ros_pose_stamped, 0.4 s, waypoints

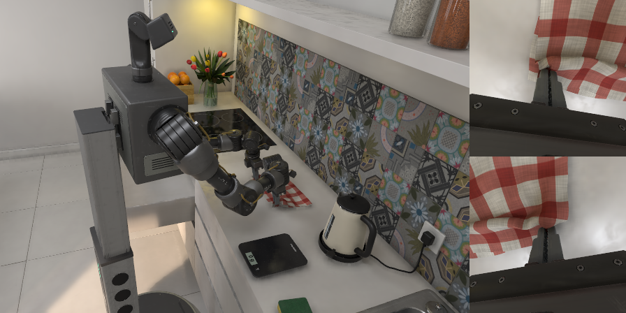R 588 -93 382, 21 -2 -98, -11 -99 0, 3. L 612 118 383, 20 -2 -98, -11 -99 0, 2. Base. Camera -237 -1069 1323, 45 74 -50, 87 -49 6
right_pose: {position: {x: 0.5885, y: -0.0930, z: 0.3825}, orientation: {x: 0.993, y: -0.053, z: 0.106, w: 0.006}}
right_gripper: {position: 0.0034}
left_pose: {position: {x: 0.6125, y: 0.1185, z: 0.3829}, orientation: {x: 0.993, y: -0.055, z: 0.103, w: 0.007}}
left_gripper: {position: 0.0020}
base: {forward: 0.0000, left: 0.0000, turn_left: 0.000}

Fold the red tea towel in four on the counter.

right_pose: {position: {x: 0.5885, y: -0.0916, z: 0.3942}, orientation: {x: 0.991, y: -0.053, z: 0.119, w: 0.005}}
right_gripper: {position: 0.0000}
left_pose: {position: {x: 0.6119, y: 0.1171, z: 0.3945}, orientation: {x: 0.992, y: -0.055, z: 0.116, w: 0.007}}
left_gripper: {position: 0.0000}
base: {forward: 0.0000, left: 0.0000, turn_left: 0.001}
